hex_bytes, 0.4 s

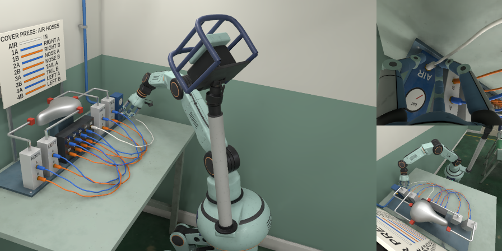R -264 860 1815, -50 86 6, -13 0 -99, 21, tips 0 -38 145, 7 4 147, -7 4 147. Base. Camera 919, 4 44 90, 100 -10 0

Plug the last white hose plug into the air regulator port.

8038087E5800800800D7E80080D80288A852802777854802800800800
